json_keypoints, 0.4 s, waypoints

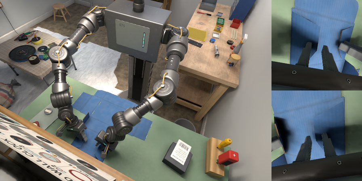R 690 -54 28, 20 41 -89, 7 -91 -41, 26. L 691 65 50, 18 -43 -88, -10 -90 42, 26. Base. Camera 879 314 922, -58 -20 -79, -39 92 5
{"right": {"points": [666.0, -103.0, 134.8, 688.6, -32.7, 37.5, 691.8, -74.4, 18.9]}, "left": {"points": [668.9, 116.2, 156.1, 688.7, 44.0, 59.6, 693.4, 85.5, 40.4]}, "base": [0.0, 0.0, 0.000]}

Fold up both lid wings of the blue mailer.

{"right": {"points": [667.4, -102.1, 127.3, 689.3, -30.9, 30.5, 692.4, -72.6, 11.4]}, "left": {"points": [670.1, 106.1, 129.8, 689.9, 33.6, 33.5, 694.6, 75.1, 14.2]}, "base": [0.0, 0.0, 0.001]}
